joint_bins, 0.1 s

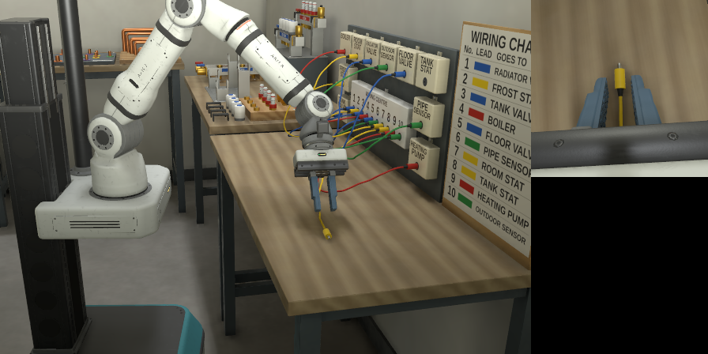R joints 22 31 102 -57 42 104, 572 -339 62, 7 -63 -77, -99 -12 1, 23. Torso joints 333. Base. Camera 417 -1463 526, 2 94 -33, 100 -2 0

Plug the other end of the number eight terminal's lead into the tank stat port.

128 128 128 128 128 128 53 128 128 128 128
